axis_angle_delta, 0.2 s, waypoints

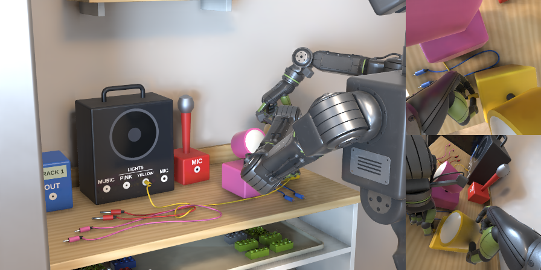R 622 -133 167, -4 -8 -100, 45 89 -9, 30, tips 11 17 107, 16 79 107, 6 44 67, -10 42 59, -21 41 54. L 532 -121 39, 29 -77 -57, 4 -59 81, 0, tips 15 -37 107, 19 -56 109, 7 -46 62, -10 -44 55, -23 -42 50. Base. Camera -811 1146 627, 80 -55 -25, -57 -82 0

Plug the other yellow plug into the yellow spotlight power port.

right position: -0.3 0.1 -1.0; rotation: -0.57 0.81 0.12 0.7; gripper: 1.5; thumb: 0.5 0.2 0.0; index: 0.1 -0.6 0.0; middle: 0.0 0.0 -0.2; ring: 0.0 0.0 0.0; little: 0.0 0.0 0.0
left position: 0.0 -0.1 0.0; rotation: -0.78 -0.51 0.35 0.1; thumb: 0.7 -2.8 -2.3; index: 0.7 2.8 -2.4; ring: 0.0 0.0 0.0; little: 0.0 0.0 0.0
